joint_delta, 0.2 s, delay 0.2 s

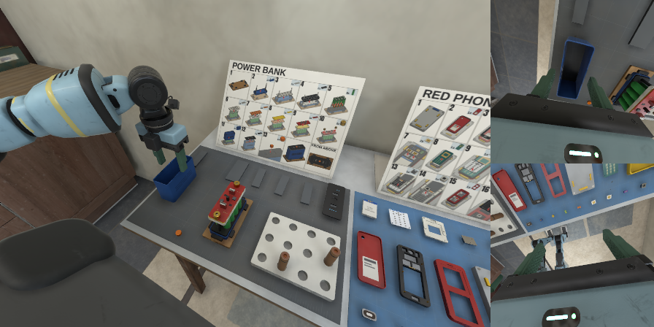R joints 137 70 -80 127 -69 107 -119, 371 -313 229, 0 0 -100, 0 -100 0, 110. L joints 111 73 -77 109 89 -95 42, 461 404 95, -1 1 -100, 10 -100 -1, 62. Torso joints 362. Base. Head 28 43. Camera 203 39 466, 64 34 -68, 47 -88 0

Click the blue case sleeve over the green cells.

L469500490500478536500500 B500500500
